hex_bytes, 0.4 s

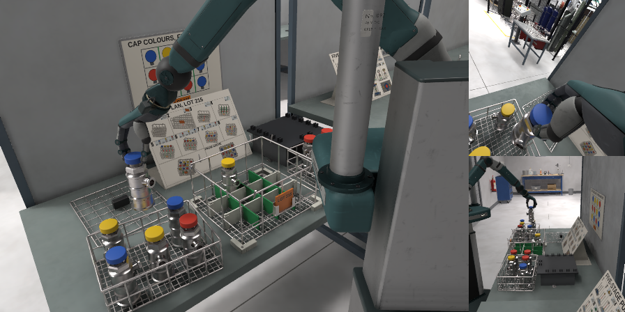R -267 377 747, -10 98 -16, -87 -1 49, 37, tips 15 20 124, 24 73 126, 7 71 125. Base. Camera 1443, -3 46 89, 100 6 0

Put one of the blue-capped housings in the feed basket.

41977F6A27C97CD966C49800800800800800800800800800800800800
